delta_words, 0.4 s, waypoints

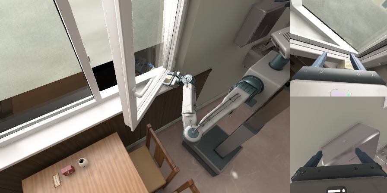R 989 518 1229, -31 44 84, 93 34 16, 110. L 172 900 833, -62 53 58, 46 -35 81, 76. Camera 2074, 1 80 59, 100 -2 0

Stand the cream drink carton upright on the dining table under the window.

R left 1 up 1 away 1 tipaway 0 L right 30 away 30 tipnear 11 cw 7 tipright 1
